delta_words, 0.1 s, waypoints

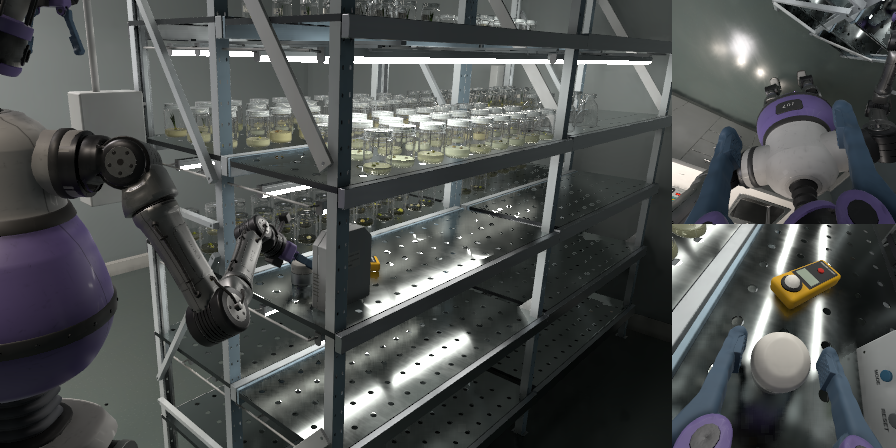R -78 541 1404, 55 59 59, 73 0 -68, 78. L -626 3 1288, 0 100 0, 100 0 0, 100. Camera 934, 1 29 96, 100 -2 0

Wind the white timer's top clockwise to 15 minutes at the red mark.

R left 1 ccw 18 L right 0
